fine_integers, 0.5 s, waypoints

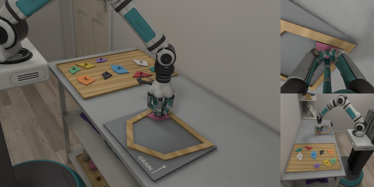R 518 -357 35, 0 0 -100, 92 -40 0, 5, tips 0 -10 146, 10 -3 146, 6 9 147, -7 9 146, -10 -3 146. Base. Camera -70 -1023 641, 51 70 -51, 83 -56 6
51839,-35650,3544,-26275,-17146,28,547,0,-970,14607,990,-296,14623,630,911,14674,-658,935,14642,-1034,-308,14640,0,0,0

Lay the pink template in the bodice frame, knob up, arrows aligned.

51989,-35282,3179,-26273,-17157,25,687,0,-1097,14623,1107,-308,14639,633,1011,14669,-663,929,14640,-1154,-320,14661,-12,-6,0
